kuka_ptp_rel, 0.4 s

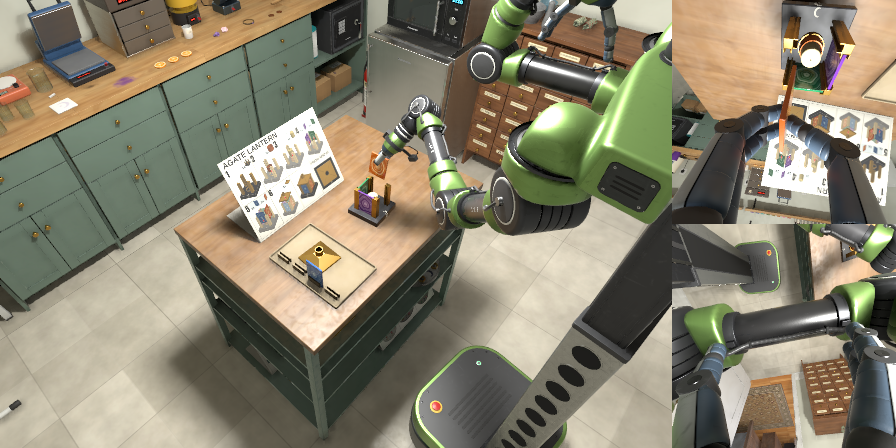R joints -4 77 128 -3 115 2, 275 -204 1552, 0 0 -100, 100 0 0, 126, tips 0 -75 146, 12 74 147, -12 74 147. L joints -33 36 71 -46 -109 -51, 676 -30 1078, 49 0 -87, -17 98 -9, 0, tips 0 9 144, 12 -6 146, -12 -7 146. Torso joints 756. Base. Camera -106 806 2025, 52 -42 -74, -66 -75 -3

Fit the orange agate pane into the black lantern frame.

R: PTP_REL {A1 0.14, A2 -0.01, A3 0.04, A4 0.08, A5 -0.03, A6 -0.09}
L: PTP_REL {A1 -0.35, A2 0.14, A3 -1.85, A4 0.35, A5 0.97, A6 1.52}
